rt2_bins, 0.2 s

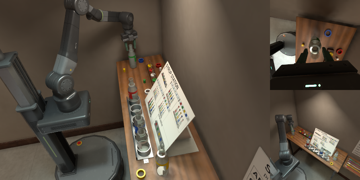R 511 371 167, 0 1 -100, 97 25 0, 51. Base. Camera 425 -963 892, 4 76 -65, 98 -15 -11

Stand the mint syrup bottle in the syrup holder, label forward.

0 128 128 128 128 128 128 231 128 128 128
